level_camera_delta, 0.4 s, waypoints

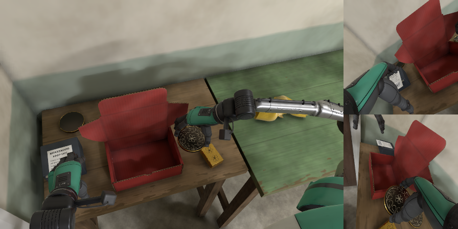R 94 726 413, -8 99 -12, -91 -3 40, 85, tips 15 -3 125, 24 98 126, 6 98 125, -10 42 56, -22 42 51. L -209 682 253, 2 97 23, 30 21 -93, 96, tips 15 12 123, 21 -106 124, 4 -106 125, -13 -107 122, -28 -104 102. Base. Camera 851, 3 82 57, 100 -4 0

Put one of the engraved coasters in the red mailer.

R355506469499519497485t502523500i498488501m500489500r500501499l501499500 L500500500500500500500 B500500500
